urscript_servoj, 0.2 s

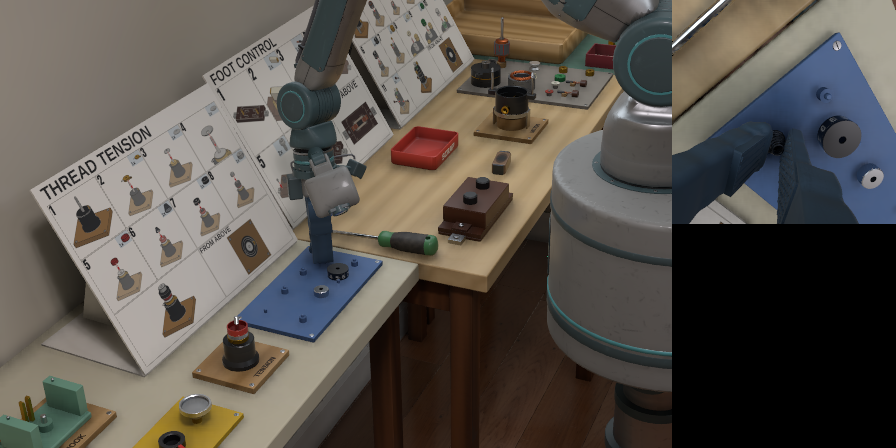R joints -11 53 106 22 29 -48, 515 137 23, -13 16 -98, -62 76 20, 12. Torso joints 262. Camera -345 1442 915, 47 -74 -47, -86 -51 -5
servoj([-0.1873, 0.9231, 1.8420, 0.3801, 0.5002, -0.8409])
rq_move(222)
set_torso([0.262])

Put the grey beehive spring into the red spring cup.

servoj([-0.1880, 0.9152, 1.8436, 0.3738, 0.5072, -0.8334])
rq_move(233)
